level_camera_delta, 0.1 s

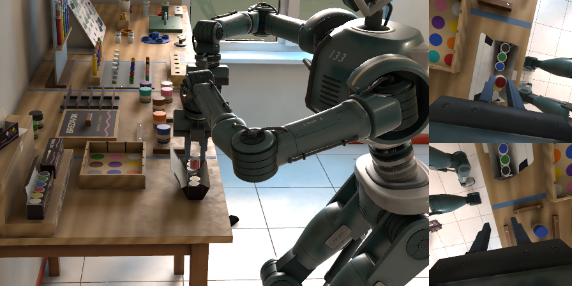R 3 654 1722, 1 99 -14, -100 0 -8, 44. L -20 688 1513, -3 95 30, 100 1 6, 25. Base. Camera 780, 2 40 92, 100 -4 0

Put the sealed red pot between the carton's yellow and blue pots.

R500500500 L501503501500500500497 B500500500
